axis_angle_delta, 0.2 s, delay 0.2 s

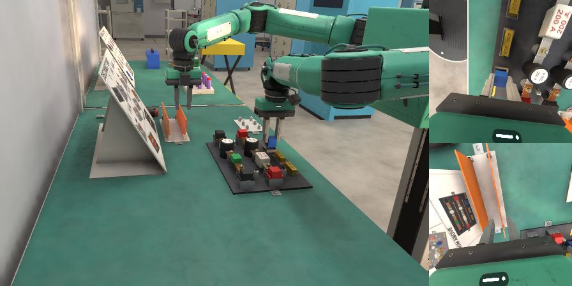R 699 -259 900, 0 0 -100, -100 0 0, 28. L 456 -76 846, 1 1 -100, 100 0 1, 27. Base. Camera 863 861 1229, -22 -90 -38, -97 22 4

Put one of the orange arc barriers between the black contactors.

right position: -0.1 0.0 -0.7
left position: -0.1 0.0 -0.3; rotation: -0.65 0.76 -0.06 0.4; gripper: 0.0
base: 0.0 0.0 0.0
